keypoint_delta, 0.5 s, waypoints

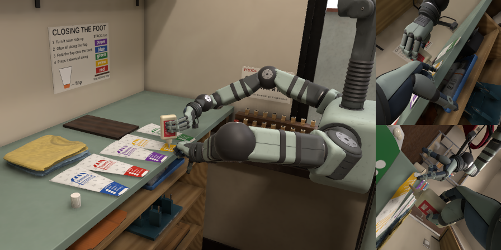R -49 451 1170, -92 25 -31, 31 -2 -95, 23, tips 12 18 105, 17 54 105, 3 53 105, -11 52 103. L 3 549 1113, -30 86 41, 49 51 -71, 61, tips 12 10 103, 12 -90 103, 5 -37 63, -9 -34 55. Base. Camera 1331, 2 35 94, 100 -4 0

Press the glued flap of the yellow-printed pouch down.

R500501500504500486495501515t500515497i500492498m500495498r499498499 L501495506498497501503502495t500499500i501500501m500500500r500500500
